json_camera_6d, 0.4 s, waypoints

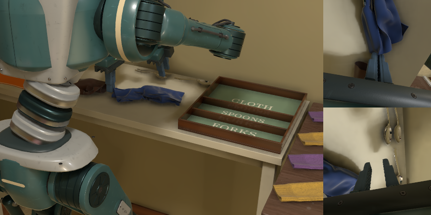R 8 -128 1648, 16 66 74, 40 -73 56, 25. L -168 -65 1607, -2 89 45, -43 40 -81, 2. Base. Camera 719, 1 -89 -46
{"right": {"position": [0.008, -0.128, 1.648], "rotation": [-0.903, -0.202, 0.378, 0.397, -0.727, 0.561], "gripper": 0.025}, "left": {"position": [-0.168, -0.065, 1.607], "rotation": [0.902, 0.209, -0.378, -0.431, 0.403, -0.807], "gripper": 0.002}, "base": [0.000, 0.000, 0.000]}

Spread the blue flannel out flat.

{"right": {"position": [0.007, -0.119, 1.606], "rotation": [-0.766, -0.418, 0.487, 0.635, -0.610, 0.474], "gripper": 0.025}, "left": {"position": [-0.168, -0.065, 1.607], "rotation": [0.901, 0.210, -0.379, -0.433, 0.403, -0.807], "gripper": 0.000}, "base": [0.000, 0.000, 0.000]}
